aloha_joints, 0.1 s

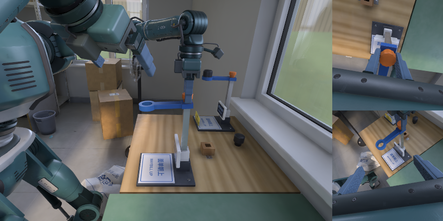R joints 70 55 -30 126 -76 83 7, 379 -132 409, 30 68 -67, 90 -43 -3, 110. L joints 101 12 -90 66 -82 96 52, 542 41 285, 2 0 -100, -5 -100 0, 32. Torso joints 380. Base. Camera 446 -510 478, 5 92 -40, 100 -4 4
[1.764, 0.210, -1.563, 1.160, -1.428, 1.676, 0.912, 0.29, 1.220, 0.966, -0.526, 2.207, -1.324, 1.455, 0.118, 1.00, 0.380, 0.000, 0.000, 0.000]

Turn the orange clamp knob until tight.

[1.752, 0.217, -1.543, 1.173, -1.448, 1.678, 0.438, 0.00, 1.220, 0.966, -0.526, 2.207, -1.325, 1.455, 0.118, 1.00, 0.380, 0.000, 0.000, 0.000]
